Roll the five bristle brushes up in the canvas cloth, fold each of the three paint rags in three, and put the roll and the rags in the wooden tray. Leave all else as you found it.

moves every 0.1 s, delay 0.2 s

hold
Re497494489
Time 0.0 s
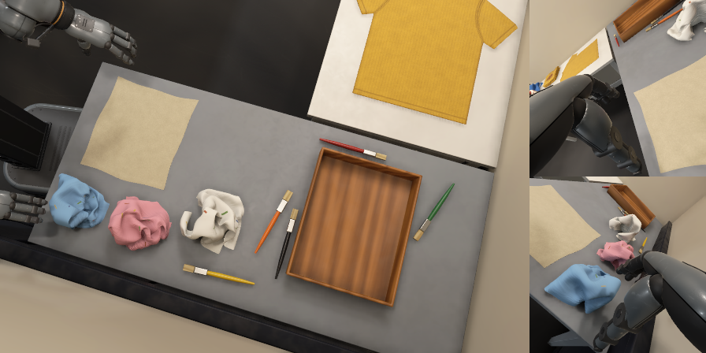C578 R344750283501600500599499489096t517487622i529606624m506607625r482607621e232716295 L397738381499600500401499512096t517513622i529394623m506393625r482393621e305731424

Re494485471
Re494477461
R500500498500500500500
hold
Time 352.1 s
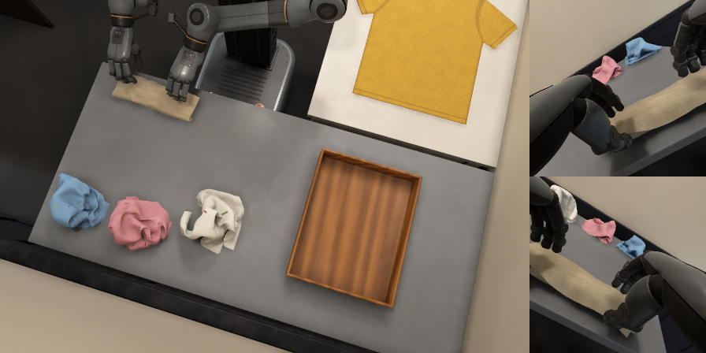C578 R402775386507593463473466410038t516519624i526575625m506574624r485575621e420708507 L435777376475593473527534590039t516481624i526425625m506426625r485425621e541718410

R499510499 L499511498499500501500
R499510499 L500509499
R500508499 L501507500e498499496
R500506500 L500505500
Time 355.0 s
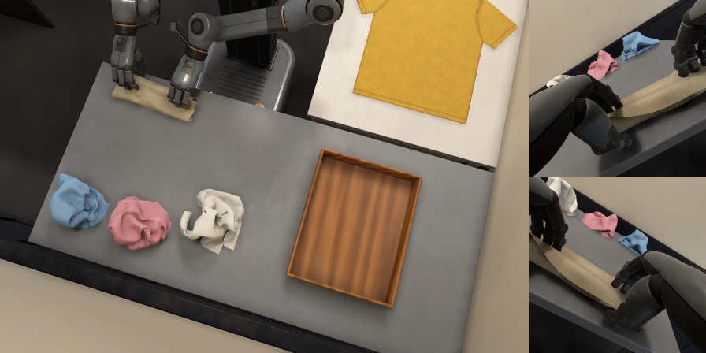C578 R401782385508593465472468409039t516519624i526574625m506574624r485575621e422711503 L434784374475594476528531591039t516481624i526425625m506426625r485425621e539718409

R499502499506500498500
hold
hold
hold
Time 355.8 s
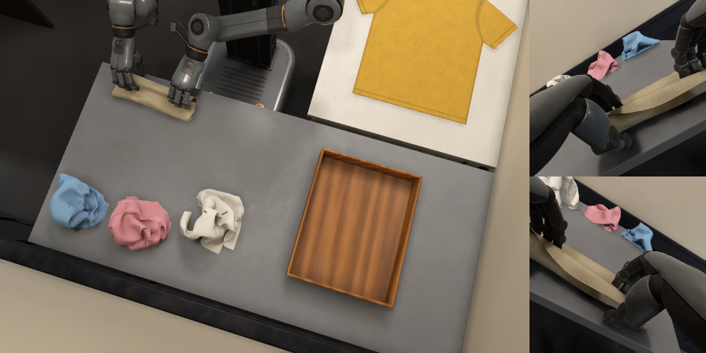C578 R402783385510596472471476407039t516519624i526575625m506575624r485575621e419712502 L434784374475594476528531591039t516481624i526425625m506426625r485425621e539718409

R501500502496500501500m500496500r500495500 L501500503495500502500i499506500m500506500
R501500503496500501500t500505500i500495500m500496500r500495500 L501500502495500502500t500494500i499507500m500506500r500505500
R501501503496500501500t500504500i500495500m500496500r500495500 L501500502495500501500t500495500i499507500m500506500r500505500
R501501503496500501500t500504500i499495500m500496500r500495500 L500500503495500501500t500494499i499507499m500506499r500505500
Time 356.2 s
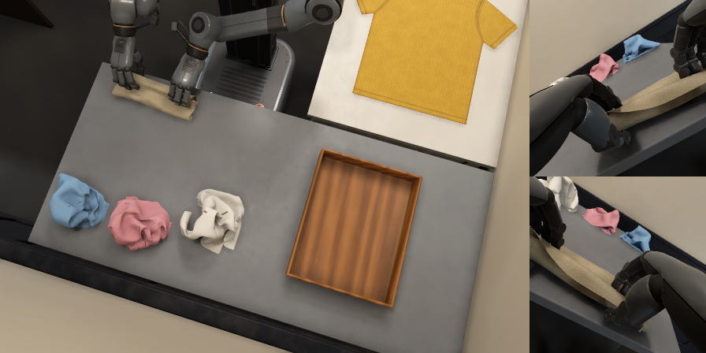C578 R402783385509594468471472408031t517524624i526571625m506571624r485571621e421711503 L435784375473592471528536589028t516475624i526430625m506431625r485429621e539718409

R501501503496500501500t500504500i499494500m500496501r500495500 L501500503496500501500t500494499i499507499m500506499r500505500
R502501504495500502500t500505500i499493500m500496501r500495500 L501500503496500501500t500499500i499507500m500506500r500505500
R502500504495500502500t500506500i500497500m500495500r500495500 L501500503496500501500i500501500m500505500r500505500
R502501504495500501500t500507499i500499499m500493499r500495500 L501500504496500502500m500506499r500505500
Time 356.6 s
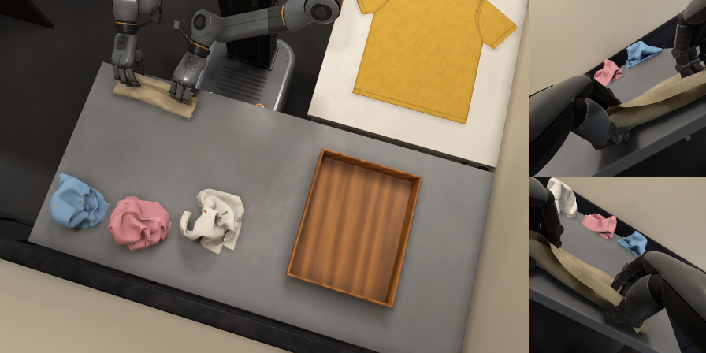C578 R402783386507593463472466410025t517527624i525569625m506567624r486565621e424710504 L435784375472590465527542587018t516470624i525436625m506437625r486435621e538719410

R501501504496500501500t500507499m500493499r500495500 L501499503498500501500t501498499m500507499r500505500
R501500504497500501500t501507499m500498499r500495500 L500499503r500505500
R502500503497499501500r501494500 L500499502501500499500t501490498i500506499m500502499r500505500
R501499503497500501500r501493499 L501498503502500499500t502479495i499511497m500504497
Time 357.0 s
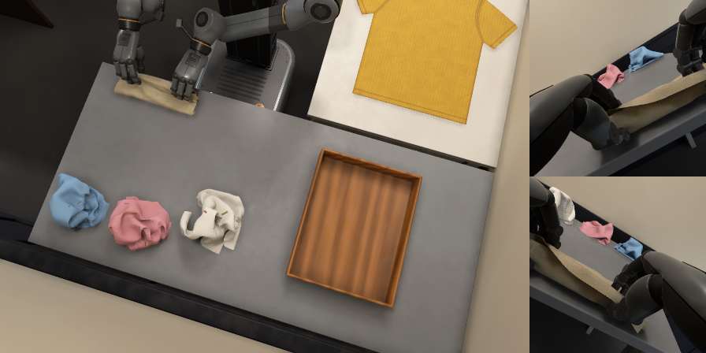C578 R402782387505589455473458414017t516532624i525566625m506564626r486559621e428709505 L435783377470587460526547584018t516473624i525437625m506441625r486441621e538719410

R501499502498500500500t501511497i500495499m500495499r500500499 Lt503473491i499514495m500506496
Rt502520493i499489497m500492498 Lt503475491i499515495r500502500
Rt503526490i499485496m500491497 Lt503476491m500505498
Rt503519492i499489497 Lm500507497r500506497
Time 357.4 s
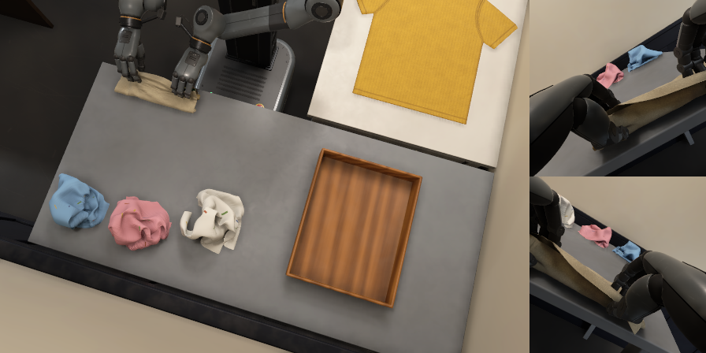C578 R403782389504587452474454415015t517533624i525567625m506562625r487556622e429708506 L436783378471588462527546585010t516468624i525439625m506444624r487445622e539719411

Rt503517493m500492497r500499500 Lt504477491i499514495m500507497r500505498
hold
Ri499491497m500491497r500498500
Rt503515493 Lt504477491r500504498
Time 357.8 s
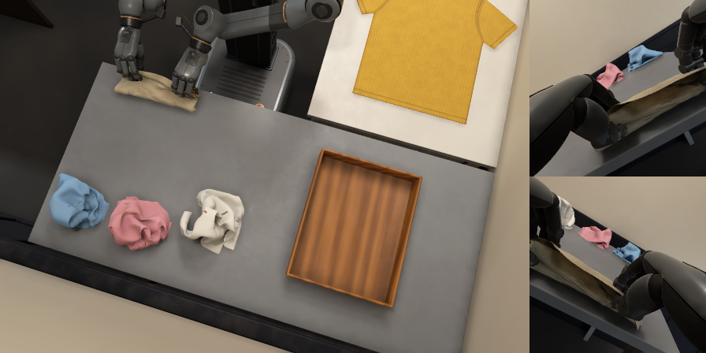C578 R403781388504587451474454415000t517545621i525559623m506560625r486557621e429708506 L436783378471588462526546585005t516464622i525441624m506444624r487447621e539719411

hold
Rt502506497i500496499m500497498r500504500 Lt503486495i499507497m500500499r500497500
Rt500488501i501507500m500507499r499509500 L500501500499500500500t501504500i501494500m500490501r499488500
Rt500475503i501515501m500514500r499513500 L500501501t501516501i501485500m500482501r499484500
R500502501t500473503i501516501m500515500 L500500501499500501500t500519501i501485500m500483500r498482500
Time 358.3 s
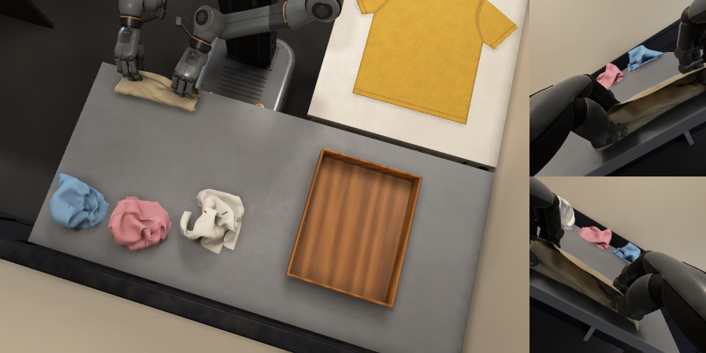C578 R403781388504587451474454415000t517545621i525559624m506560625r487557621e429708506 L436783378471588462527546585005t516464623i525441624m506444624r487446621e539719411

Ri501512501m500509500r499511500 L500501501t500515501m500489500r499489500
R500500501t500493500i500504500 L501501501499500500500t500506500i500496500m500496500r499494500
L501501502t500501500
R500501501i500499500 Lr500499500
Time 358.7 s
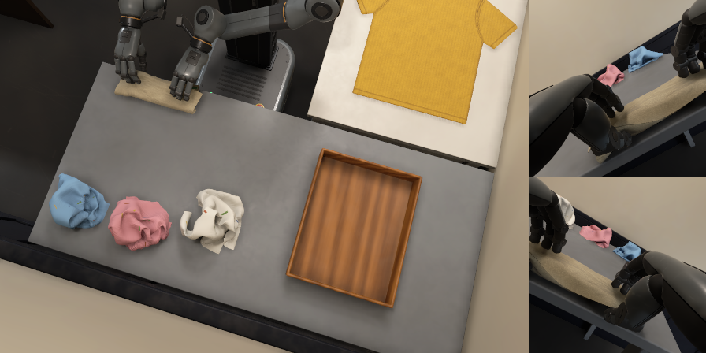C578 R403782389504587452474454415039t517520624i526575625m506575625r485570621e429708506 L436783378470587461526547584039t517481624i526425624m506426624r485427621e539719411

Ri500499500 L500501502
R501500501 L500501502
R501499502501500500500 L501500503501500500500
R501499503 L501500503502500500500
